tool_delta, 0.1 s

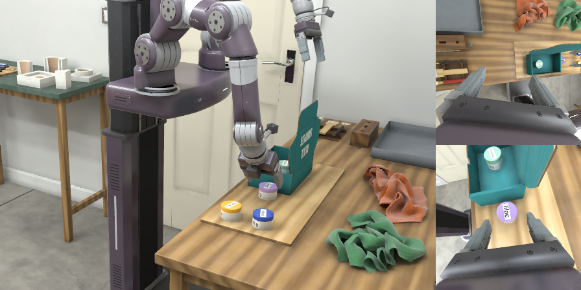R 158 580 1339, 29 79 55, 89 -1 -45, 76. L 346 316 1805, 23 90 -36, -65 -13 -75, 94. Base. Camera 660, 2 34 94, 100 -4 0

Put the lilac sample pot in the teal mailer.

R499498521500500500501 L500500500
